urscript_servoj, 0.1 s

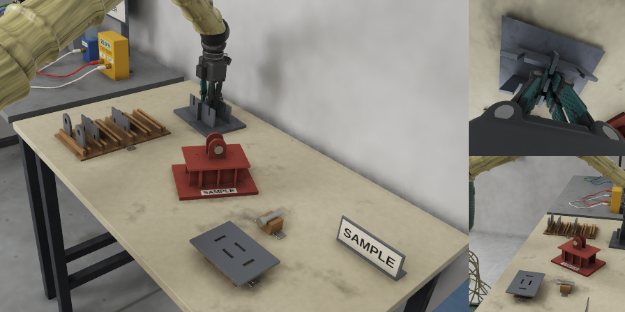R joints 114 4 7 61 -10 -54 34, 963 -214 60, -1 0 -100, -47 -88 1, 11. Torso joints 666. Base. Camera -286 -851 708, 79 34 -51, 44 -90 8
servoj([1.9974, 0.0622, 0.1296, 1.0696, -0.1802, -0.9472, 0.5934])
rq_move(231)
set_torso([0.666])
set_base([0.000, 0.000, 0.0000])

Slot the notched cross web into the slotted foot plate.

servoj([1.9985, 0.0595, 0.1269, 1.0733, -0.1825, -0.9434, 0.5957])
rq_move(209)
set_base([0.000, 0.000, -0.0001])
